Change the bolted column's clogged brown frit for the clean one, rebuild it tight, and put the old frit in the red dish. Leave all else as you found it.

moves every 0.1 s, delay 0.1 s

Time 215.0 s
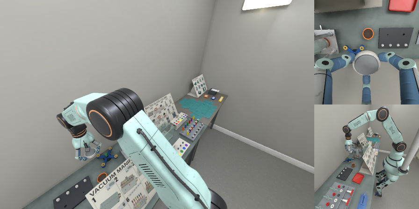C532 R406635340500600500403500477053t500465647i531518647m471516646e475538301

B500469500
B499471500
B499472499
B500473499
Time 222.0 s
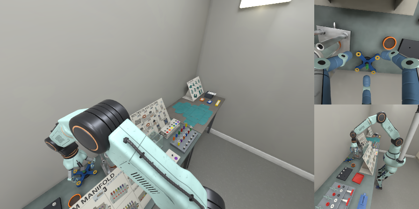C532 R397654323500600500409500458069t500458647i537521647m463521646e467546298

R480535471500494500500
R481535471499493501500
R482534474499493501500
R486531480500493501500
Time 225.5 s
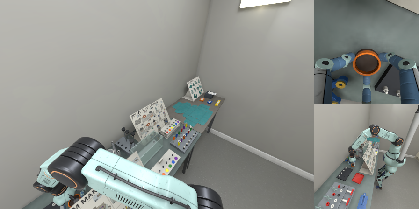C532 R384692304500600500419500441056t500464647i531519647m470518646e448573291

Rt500503499i496497499m501499500
Rt500507498i491495497m504497498
Rt500509498i489494497m507496498
hold
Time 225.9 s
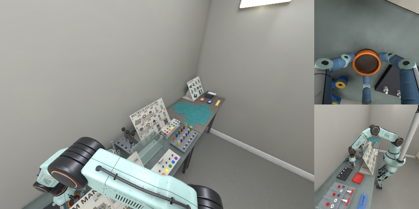C532 R384692304500600500419500441054t500464647i531518647m471517646e448573291

Ri491494498m508496498
hold
hold
R500496500
R500491500
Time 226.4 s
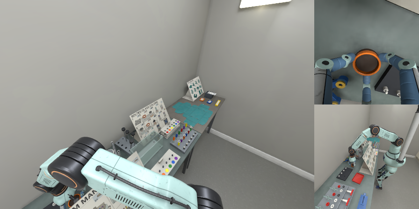C532 R384692304500600500419500441054t500465647i530519647m471517646e448573291

R501485502
R503479504
R507472510500502500500
R511467516500505500500
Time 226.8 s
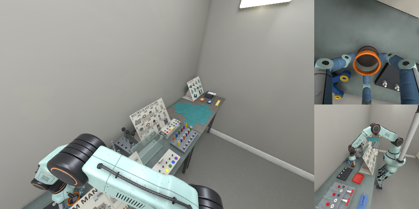C532 R384686305500600500419500441054t500465647i530519647m471517646e450568292

R515463522500506500500i492493497
R518460527500507500500
R520460528500507500500
R521463529500506499500
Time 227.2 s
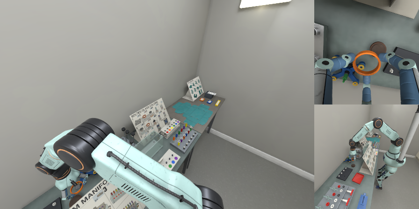C532 R390670314499600500415500448053t500465647i530518647m471517646e458555295

R521464531500506499500
R521466532500507499500
R524471535500507499500
R527478538500506500500
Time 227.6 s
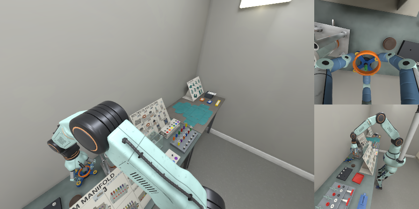C532 R400654327500600500410500457053t500465647i531518647m471517646e468545300

R528487540500506500500
R529494541500507499500
R527499540500507499500
R523501534500506500500
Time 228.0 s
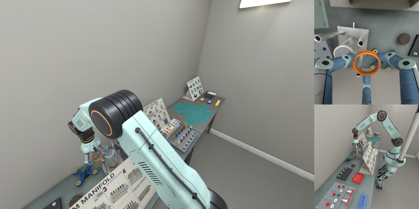C532 R412647345500600500406500466053t500465647i531518647m471517646e476541306

R516507523501506500500
R509512513501506500500
R504509505500504499500
hold
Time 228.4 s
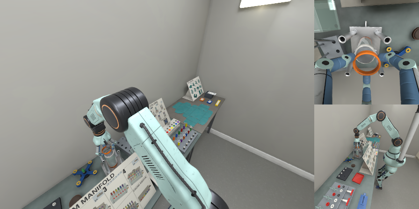C532 R420650355500600500403500475053t500465647i531518647m471517646e479542311

hold
R500506500
R501511500
R501512500
